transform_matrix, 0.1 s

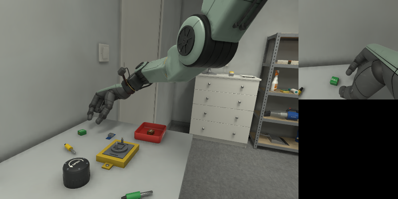R 488 -492 57, 35 45 -82, 77 -64 -1, 19, tips 19 30 149, 20 83 150, 8 52 89, -13 49 79. Camera 288 161 296, -1 -97 -23, -100 -1 6
matrix: 0.528 0.772 0.354 0.488 0.629 -0.636 0.447 -0.492 0.570 -0.013 -0.822 0.057; gripper: 0.019; thumb: 0.019 0.030 0.149; index: 0.020 0.083 0.150; middle: 0.008 0.052 0.089; ring: -0.013 0.049 0.079

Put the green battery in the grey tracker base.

matrix: 0.533 0.766 0.360 0.492 0.625 -0.643 0.443 -0.493 0.571 -0.011 -0.821 0.054; index: 0.020 0.082 0.150; middle: 0.007 0.053 0.089; ring: -0.013 0.048 0.079
